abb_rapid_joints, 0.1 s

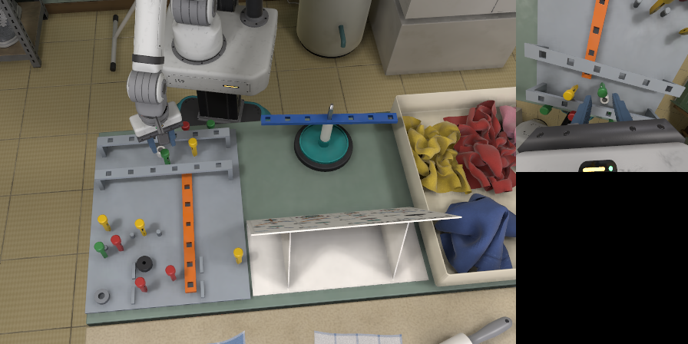R joints 1 13 121 0 46 -34, 479 -5 114, 0 0 -100, 55 -84 0, 38. Torso joints 470. Camera 1157 313 1208, -50 -6 -87, -13 99 1
MoveAbsJ [0.7,13.4,121.2,0.1,45.5,-33.9], vmax, fine, tool0;
g_MoveTo 37.7;
Set_torso [469.9];

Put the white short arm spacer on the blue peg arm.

MoveAbsJ [0.7,13.9,121.5,0.1,44.8,-33.9], vmax, fine, tool0;
